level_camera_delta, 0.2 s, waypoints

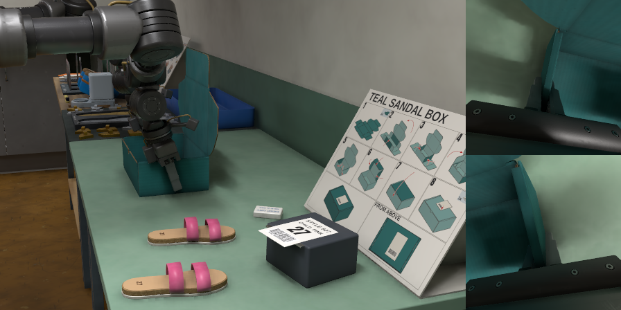R -132 440 1290, 28 96 10, 32 0 -95, 9. L -201 417 1520, 33 94 11, 32 0 -95, 8. Base. Camera 463, 0 27 96, 100 -1 0

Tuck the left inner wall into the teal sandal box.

R503504501502502495491 L498509500499501501492 B500500500
